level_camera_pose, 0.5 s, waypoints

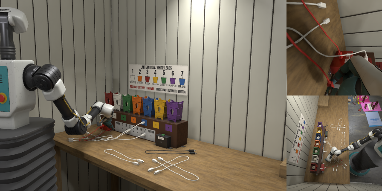R -226 485 1754, 44 77 47, -74 1 67, 0, tips 16 37 124, 16 58 126, 7 45 63, -10 43 56, -22 42 51. Base. Camera 530, 0 14 99, 100 0 0
R444621688544577547426501567000t500500500i500500500m500500500r500500500l500500500 B500500500

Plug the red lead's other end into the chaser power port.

R446622691544577547426501567000t502512496i502488496m500499501l501498501
